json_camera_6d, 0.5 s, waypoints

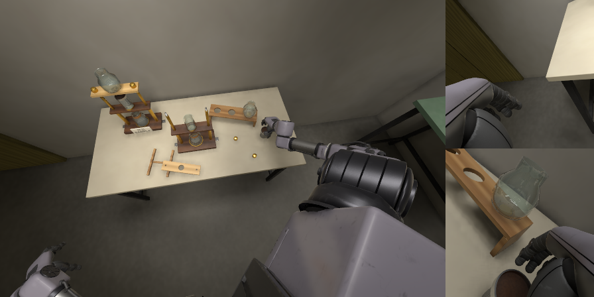R 266 -113 979, 0 39 92, -16 -91 39, 75, tips 15 2 124, 25 91 126, 5 92 125, -15 92 122, -37 91 108. L -600 422 621, 0 39 92, 81 55 -23, 96, tips 15 12 123, 26 -105 124, 5 -106 125, -16 -106 122, -40 -102 103. Base. Camera 932, 0 -39 -92
{"right": {"position": [0.266, -0.113, 0.979], "rotation": [-0.987, 0.145, -0.063, -0.158, -0.908, 0.388], "gripper": 0.075, "thumb": [0.015, 0.002, 0.124], "index": [0.025, 0.091, 0.126], "middle": [0.005, 0.092, 0.125], "ring": [-0.015, 0.092, 0.122], "little": [-0.037, 0.091, 0.108]}, "left": {"position": [-0.600, 0.422, 0.621], "rotation": [0.593, -0.740, 0.317, 0.805, 0.545, -0.233], "gripper": 0.096, "thumb": [0.015, 0.012, 0.123], "index": [0.026, -0.105, 0.124], "middle": [0.005, -0.106, 0.125], "ring": [-0.016, -0.106, 0.122], "little": [-0.040, -0.102, 0.103]}, "base": [0.000, 0.000, 0.000]}

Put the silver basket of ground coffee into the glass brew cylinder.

{"right": {"position": [0.266, -0.111, 0.984], "rotation": [-0.988, 0.145, -0.062, -0.158, -0.909, 0.386], "gripper": 0.068, "thumb": [0.015, 0.007, 0.124], "index": [0.025, 0.087, 0.126], "middle": [0.005, 0.087, 0.125], "ring": [-0.015, 0.088, 0.122], "little": [-0.036, 0.086, 0.109]}, "left": {"position": [-0.600, 0.422, 0.621], "rotation": [0.593, -0.740, 0.316, 0.805, 0.545, -0.233], "gripper": 0.096, "thumb": [0.015, 0.012, 0.123], "index": [0.026, -0.105, 0.124], "middle": [0.005, -0.106, 0.125], "ring": [-0.016, -0.106, 0.122], "little": [-0.040, -0.102, 0.103]}, "base": [0.000, 0.000, 0.000]}
